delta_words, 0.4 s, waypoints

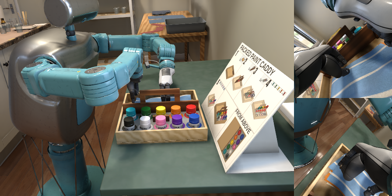R -90 469 982, -4 99 -17, 4 17 99, 0, tips 21 44 81, 17 48 124, 6 43 75. L 40 464 934, -1 98 -21, 3 21 98, 17, tips 15 -31 124, 21 -63 125, 4 -63 125. Base. Camera 518, -3 42 90, 100 7 0

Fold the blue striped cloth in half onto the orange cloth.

R left 10 down 3 near 5 tipnear 1t500500499i500500500m500500500 L left 37 up 2 near 11 tipnear 7 close 11t500496500i500507500m500508500 B500500500
